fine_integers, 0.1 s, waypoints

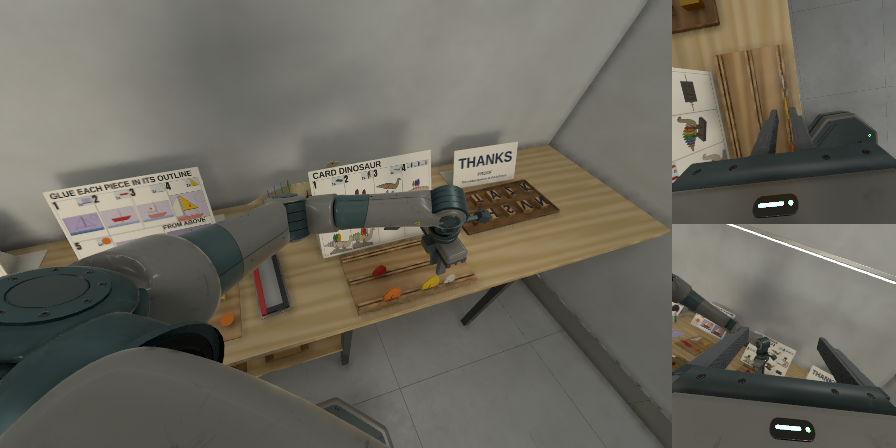R 396 -362 646, 50 86 -7, 85 -48 21, 128. L 597 -38 143, 16 -17 -97, -72 -69 0, 22. Base. Head 27 49. Camera 124 33 776, 58 30 -76, 46 -89 0
39632,-36165,64586,-15916,-11533,-16754,12800,59725,-3785,14288,27867,-11958,3322,2228,0,0,0,4778,8622

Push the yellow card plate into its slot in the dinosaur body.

39627,-36071,64617,-15913,-11552,-16758,12800,59841,-4631,12664,27825,-11962,3378,2228,31,37,-5,4706,8506
